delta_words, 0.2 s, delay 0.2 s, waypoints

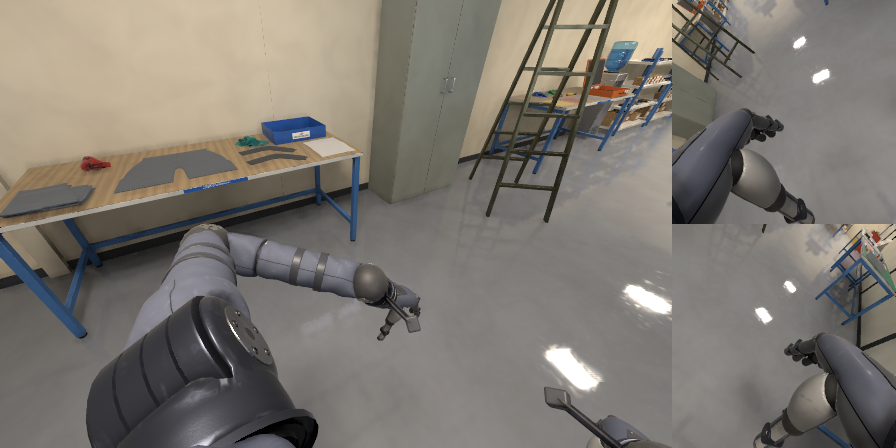R 425 583 148, 0 100 0, 82 0 57, 96, tips 15 -12 123, 21 106 124, 4 106 125, -13 107 122, -28 104 102. L 155 584 406, 0 100 0, -82 0 -57, 96, tips 15 12 123, 21 -106 124, 4 -106 125, -13 -107 122, -28 -104 102. Base. Head 55 35. Camera 1472, 0 57 82, 100 0 0

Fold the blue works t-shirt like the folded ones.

R left 1 up 1 near 1 tipaway 0 L left 2 up 1 tipaway 0 B501500485
